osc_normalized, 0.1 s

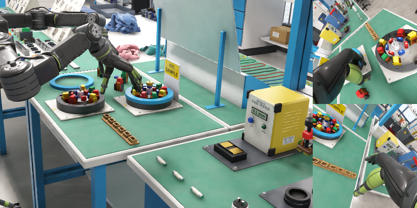R 382 -401 192, 1 1 -100, 99 -16 0, 96, tips 15 -12 123, 21 106 124, 4 106 125, -13 107 122, -28 104 102. L 504 -12 114, 0 0 -100, -3 100 0, 17, tips 15 -25 124, 15 -69 126, 6 -44 72, -10 -40 65, -21 -39 59. Base. Camera -258 -1698 733, 48 79 -38, 86 -51 3

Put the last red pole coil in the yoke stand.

[0.000, 0.000, 0.000, 0.000, 0.000, 0.000, -1.00, 0.000, 0.000, 0.000, 0.000, 0.000, 0.000, 0.000, 0.000, 0.000, 0.000, 0.000, 0.000, 0.000, 0.000, 0.000, 0.124, 0.059, -0.018, -0.012, -0.004, 0.163, 0.65, 0.000, 0.000, 0.000, 0.000, 0.000, 0.000, 0.000, 0.000, 0.000, 0.000, 0.000, 0.000, 0.000, 0.000, 0.000, 0.000, 0.000, 0.000]
